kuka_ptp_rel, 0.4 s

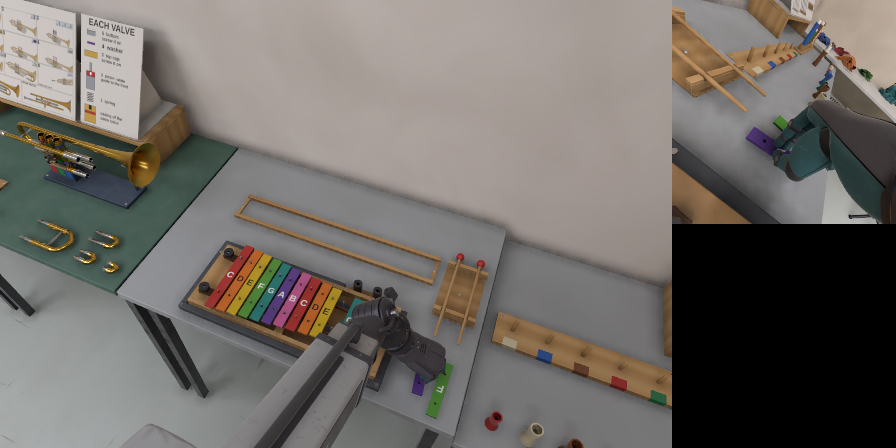R joints -15 64 37 -42 -60 100, 575 31 19, 6 2 -100, 45 -89 1, 5, tips 16 38 120, 22 55 121, 6 61 123, -8 28 66, -17 31 58. Torso joints 701. Base. Camera 130 -120 1000, 48 44 -76, 68 -73 1

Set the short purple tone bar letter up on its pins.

PTP_REL {A1 0.02, A2 1.21, A3 -4.9, A4 0.47, A5 -0.89, A6 -0.95}
GRIP(0.0)
SET_ring({ring_x 0.1, ring_y 0.9, ring_z -2.1})
